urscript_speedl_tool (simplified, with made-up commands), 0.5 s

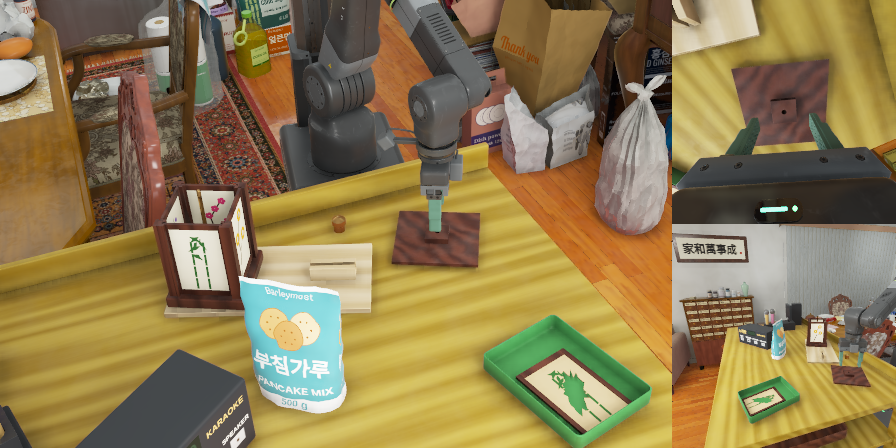R 108 965 1300, 0 100 1, 15 0 99, 70. Camera 1906, -5 60 80, 100 8 0

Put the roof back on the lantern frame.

speedl(in_tool([0.000, -0.001, 0.078, 0.00, 0.00, 0.00]), a=5)
rq_move(119)
